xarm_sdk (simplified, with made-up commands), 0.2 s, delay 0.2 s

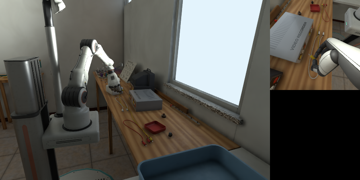R 407 523 897, 39 31 -86, -8 -93 -37, 0, tips 24 53 154, 26 78 157, 9 64 89, -14 61 79, -31 60 72. Base. Camera 191 -909 1358, 23 93 -30, 97 -24 2
arm.set_servo_cartesian([406.9, 523.2, 896.7, -156.8, -19.8, -13.3])
arm.set_gripper_position(0)
arm.move_thumb(23.8, 53.1, 154.3)
arm.move_index(26.1, 78.1, 156.7)
arm.move_middle(9.2, 63.8, 89.1)
arm.move_ring(-14.4, 60.8, 79.3)
arm.move_little(-31.3, 59.7, 72.0)
base.move(0.0, 0.0, 0.0)

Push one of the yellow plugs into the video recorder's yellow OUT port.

arm.set_servo_cartesian([409.6, 536.4, 833.8, -158.7, -20.7, -9.1])
arm.set_gripper_position(4)
arm.move_thumb(26.9, 69.7, 146.3)
arm.move_index(29.2, 62.2, 147.8)
arm.move_middle(9.2, 63.8, 89.2)
arm.move_ring(-14.6, 61.2, 78.8)
arm.move_little(-30.4, 59.0, 72.1)
base.move(0.0, -0.1, 0.0)
